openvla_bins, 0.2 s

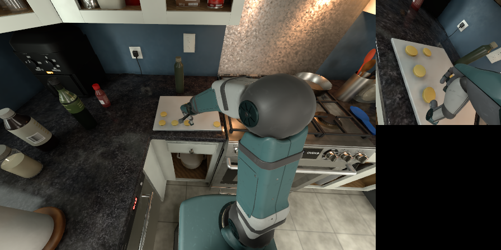R -3 -30 782, 9 60 79, -45 -69 57, 32, tips 15 15 108, 16 80 109, 6 44 74. Base. Head 0 50. Camera 1539, 0 -64 -77

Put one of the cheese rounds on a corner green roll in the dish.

128 136 137 128 128 128 85 128 128 128 128 128 128 128 128 128 128 128 128 128 128
